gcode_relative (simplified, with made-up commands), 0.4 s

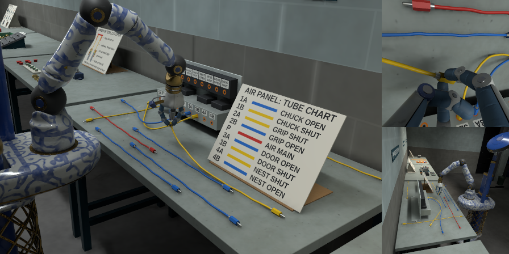R 483 -88 90, 9 26 -96, 44 85 28, 17, tips 0 28 102, 11 1 144, -11 1 144. Base. Camera -276 -1269 609, 55 76 -36, 81 -58 2

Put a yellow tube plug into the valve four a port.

G91 G1 X39.6 Y3.7 Z7.9 A-2.4 B-0.9 C-32.8 S17.0
